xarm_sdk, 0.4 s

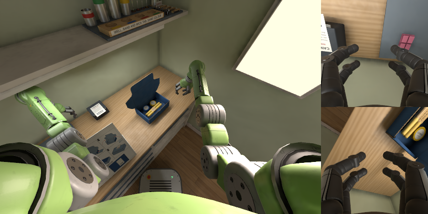R 681 -158 1032, 17 20 -96, 1 98 21, 32, tips 19 -24 146, 18 24 147, -18 24 147, -18 -24 146. L 443 616 1027, 5 8 -100, -81 59 1, 60, tips 19 38 146, 18 -38 146, -18 -38 147, -18 38 147. Base. Head 0 55. Camera 107 2 1652, 57 0 -82, 0 -100 0
right.set_servo_cartesian([681.3, -158.4, 1032.0, 167.8, 9.3, 177.2])
right.set_gripper_position(215)
right.move_thumb(18.6, -23.7, 146.5)
right.move_index(18.4, 24.2, 146.6)
right.move_middle(-18.4, 24.4, 146.5)
right.move_ring(-18.4, -23.7, 146.4)
left.set_servo_cartesian([443.4, 616.1, 1027.2, 179.6, 5.5, -126.2])
left.set_gripper_position(404)
left.move_thumb(19.0, 37.8, 146.1)
left.move_index(18.4, -38.1, 146.4)
left.move_middle(-18.4, -38.1, 146.7)
left.move_ring(-18.4, 38.4, 146.6)
base.move(0.0, 0.0, 0.0)
head.move(0.0, 55.1)

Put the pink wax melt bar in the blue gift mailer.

right.set_servo_cartesian([681.3, -158.5, 1031.9, 167.7, 9.3, 177.2])
right.set_gripper_position(218)
right.move_thumb(18.6, -23.6, 146.9)
right.move_index(18.4, 24.0, 146.6)
right.move_middle(-18.4, 24.3, 146.6)
right.move_ring(-18.4, -23.1, 146.6)
left.set_servo_cartesian([388.6, 696.0, 993.9, 180.1, 5.8, -129.8])
left.set_gripper_position(406)
left.move_thumb(19.0, 38.0, 146.1)
left.move_index(18.4, -38.4, 146.4)
left.move_middle(-18.4, -37.9, 146.6)
left.move_ring(-18.4, 38.7, 146.5)
